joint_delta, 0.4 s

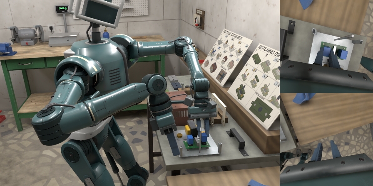R joints 79 74 -68 119 -105 92 22, 442 -353 1052, 33 -11 -94, 31 -93 21, 27. L joints 95 16 -112 87 -85 51 3, 497 -22 916, 14 -30 -95, -92 -40 -1, 20. Torso joints 421. Base. Camera 576 -1028 1524, -31 87 -38, 95 32 -4

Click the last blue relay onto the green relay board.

R501496500493501502496500 L474486488475493491493491 T499 B500500500
